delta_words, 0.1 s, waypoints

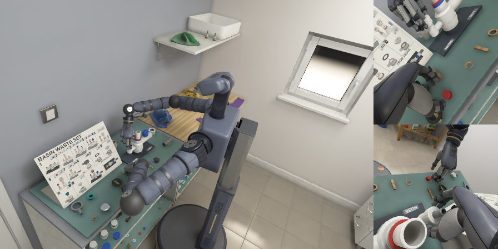R -222 991 1125, 0 100 0, 12 0 -99, 44, tips 15 18 124, 24 76 125, 6 77 125, -10 40 66, -21 39 60. L -156 1057 922, 0 100 0, 61 0 -79, 39, tips 15 -20 124, 24 -74 125, 6 -74 126, -10 -40 66, -21 -39 59. Base. Camera 1131, 8 57 82, 99 -14 0

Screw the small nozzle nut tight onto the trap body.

R left 1 near 1 ccw 36 close 7t500502500i500499500m500498499r500500500l501500499 L right 0 cw 1 close 1t500500500i501500500m500500500r500500500l500500500 B500500500
